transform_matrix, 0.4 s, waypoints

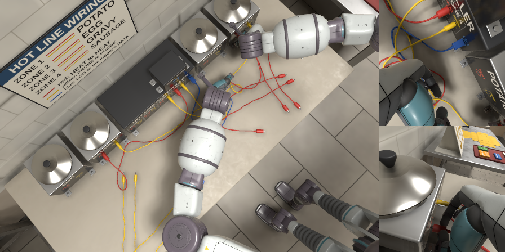R 808 -331 40, 35 8 -93, -15 -98 -14, 1, tips 23 42 133, 28 71 136, 9 56 78. L 730 -132 86, 8 -89 -45, -12 -45 88, 12, tips 24 -36 133, 26 -81 135, 8 -55 93. Base. Camera 558 253 1260, 13 -12 -98, -73 -68 -2
right matrix: 0.924 -0.149 0.351 0.808 -0.189 -0.979 0.081 -0.331 0.332 -0.141 -0.933 0.040; gripper: 0.001; thumb: 0.023 0.042 0.133; index: 0.028 0.071 0.136; middle: 0.009 0.056 0.078
left matrix: 0.990 -0.119 0.080 0.730 0.017 -0.454 -0.891 -0.132 0.143 0.883 -0.448 0.086; gripper: 0.012; thumb: 0.024 -0.036 0.133; index: 0.026 -0.081 0.135; middle: 0.008 -0.055 0.093
base: 0.000 0.000 0.000

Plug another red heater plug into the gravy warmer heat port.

right matrix: 0.923 -0.157 0.352 0.818 -0.197 -0.977 0.079 -0.331 0.331 -0.142 -0.933 0.040; gripper: 0.000; thumb: 0.027 0.060 0.124; index: 0.031 0.053 0.125; middle: 0.009 0.055 0.078
left matrix: 0.990 -0.119 0.080 0.730 0.017 -0.454 -0.891 -0.132 0.142 0.883 -0.448 0.086
